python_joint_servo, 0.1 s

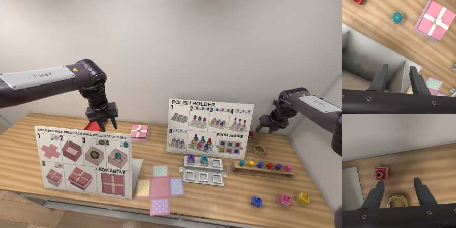R joints 84 54 -110 39 -57 14 101, 576 -606 96, 21 -10 -97, -33 -94 2, 56. L joints 110 22 -127 67 -69 28 144, 610 204 214, 0 0 -100, 17 -99 0, 40. Torso joints 780. Base. Camera 140 -15 697, 73 -10 -68, -14 -99 0
right.servo_j([1.473, 0.947, -1.928, 0.679, -0.997, 0.237, 1.763])
right.gripper.move(0.056)
left.servo_j([1.924, 0.380, -2.221, 1.168, -1.212, 0.494, 2.516])
left.gripper.move(0.040)
torso.move(0.780)
base.move(0.000, 0.000, 0.000)

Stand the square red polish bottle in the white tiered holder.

right.servo_j([1.407, 0.859, -1.897, 0.610, -0.953, 0.217, 1.894])
left.servo_j([1.924, 0.382, -2.220, 1.172, -1.212, 0.493, 2.518])
torso.move(0.781)
